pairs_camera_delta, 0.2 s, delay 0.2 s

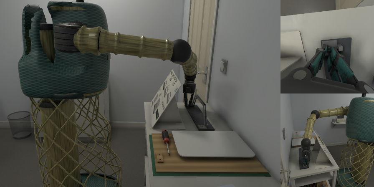R 343 72 1579, -1 96 29, 93 12 -35, 15. Base. Camera 568, 1 -95 -30

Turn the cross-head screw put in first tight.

position x=+3 y=+2 z=-1 rotation rx=+0.3 ry=-11.8 rz=-3.1 grip=+1 | base forward=+0 left=+0 turn_left=+0.0
